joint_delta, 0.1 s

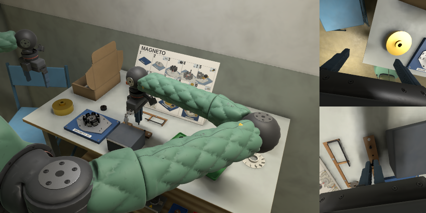R joints 85 40 -91 118 -96 88 -10, 652 -82 80, 0 0 -100, -100 4 0, 7. L joints 91 78 -90 124 91 -91 46, 603 436 150, 0 0 -100, 0 -100 0, 110. Torso joints 600. Base. Camera -133 -546 818, 73 34 -59, 43 -90 2

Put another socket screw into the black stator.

R506494504495508505473493
